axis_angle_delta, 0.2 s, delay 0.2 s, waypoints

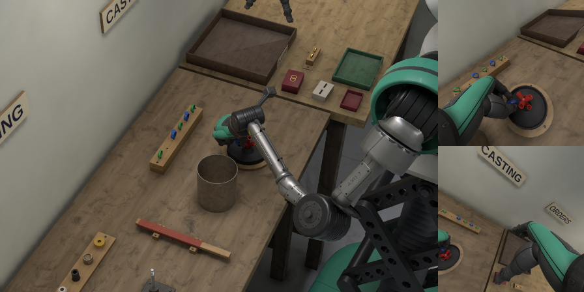R 494 -54 1167, 0 0 -100, 100 0 0, 96, tips 15 -12 123, 21 106 124, 4 106 125, -13 107 122, -28 104 102. L 469 115 859, -17 -29 -94, -97 21 11, 0, tips 15 -40 125, 17 -55 126, 6 -44 68, -10 -42 60, -22 -40 55. Camera -174 1348 2227, 35 -61 -71, -86 -51 2

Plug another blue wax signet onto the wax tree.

right position: 0.0 0.0 0.0; rotation: -0.62 0.78 -0.02 0.2
left position: 0.0 0.0 0.0; gripper: 0.9; thumb: 0.0 1.0 0.0; index: -0.2 -0.9 0.0; middle: 0.0 0.0 0.4; ring: 0.0 0.1 0.4; little: 0.1 0.1 0.3
